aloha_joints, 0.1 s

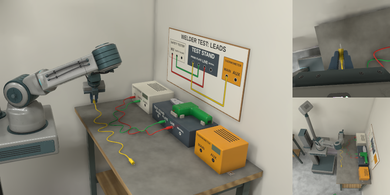R joints 31 66 80 130 98 -45 10, 398 262 876, 3 38 -93, 100 -6 1, 13. Torso joints 513. Base. Camera 114 -1236 1482, 34 87 -36, 93 -36 1
[0.545, 1.154, 1.388, 2.272, 1.715, -0.790, 0.176, 0.12, 0.513, 0.000, 0.000, 0.000]

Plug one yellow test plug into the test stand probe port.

[0.615, 1.128, 1.377, 2.275, 1.682, -0.775, 0.292, 0.00, 0.514, 0.000, 0.000, 0.000]
